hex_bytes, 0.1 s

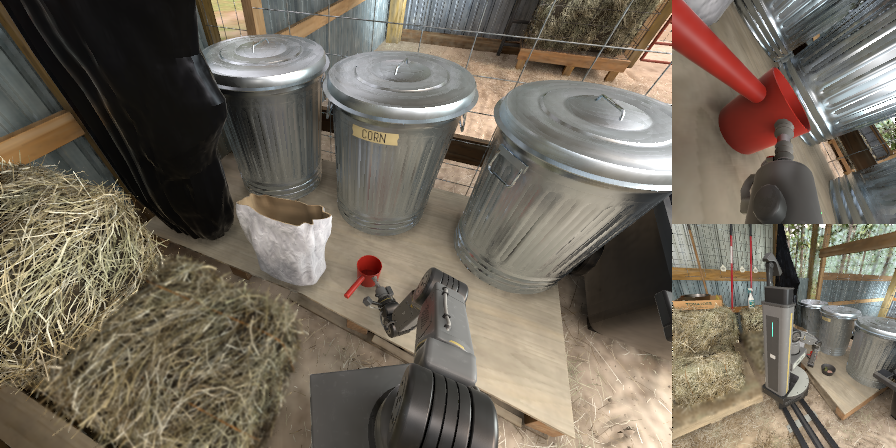R 148 959 581, -31 -1 95, 31 -95 9, 0. Base. Head -6 48. Camera 1037, 0 74 67, 100 0 0

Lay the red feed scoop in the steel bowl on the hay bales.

82083A807800800800FFF800800800800800
